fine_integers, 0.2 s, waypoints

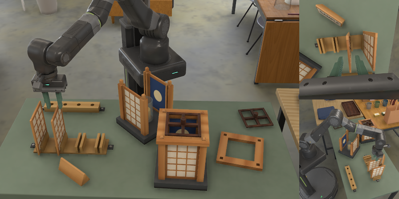R 401 -576 209, 0 0 -100, -47 -88 0, 32. Base. Camera 1502 -703 1013, -73 34 -60, 43 90 -2
40124,-57636,20946,-30457,7629,32,3194,0,0,0

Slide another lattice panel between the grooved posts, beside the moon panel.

40128,-57558,21071,-30486,7673,-56,3194,5,-3,0
